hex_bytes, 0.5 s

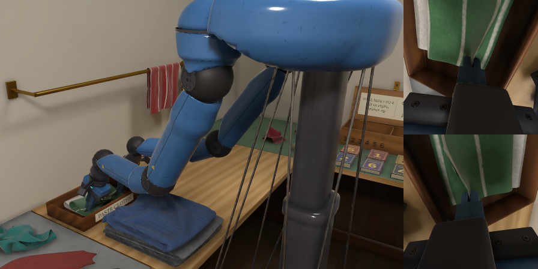R -311 720 1377, -35 91 22, -77 -42 48, 3. L -398 721 1240, -35 91 22, 77 41 -49, 3. Base. Camera 769, 1 33 94, 100 -2 0

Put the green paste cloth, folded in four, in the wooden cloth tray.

8067BD83C7EB7F0818FFF80483E8398108027FFFFF800800800
